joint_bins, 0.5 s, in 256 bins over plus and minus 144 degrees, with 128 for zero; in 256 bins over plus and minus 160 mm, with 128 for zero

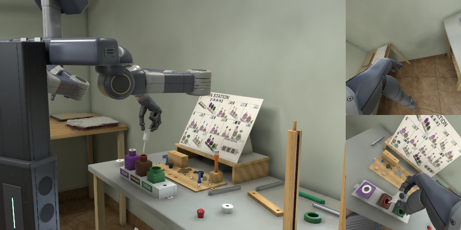R joints 37 88 -88 116 65 -100 105, 421 -128 241, -17 10 -98, 85 -48 -20, 24, tips 15 28 124, 24 67 125, 7 67 125, -10 43 56, -22 42 51. L joints 3 80 61 78 -37 -102 -63, 543 458 329, 0 0 -100, -100 0 0, 96, tips 15 12 123, 21 -106 124, 4 -106 125, -13 -107 122, -28 -104 102. Torso joints 641. Base. Camera -936 -930 564, 88 44 -17, 45 -89 0

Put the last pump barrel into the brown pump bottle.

128 125 123 131 121 129 133 27 128 128 128 128 128 128 128 128 128 128 128 128 128 128 128 128 128 128 128 128 128 128 255 128 128 128 128 128 128 128 128 128 128 128 128 128 128 128 128 128 128 128
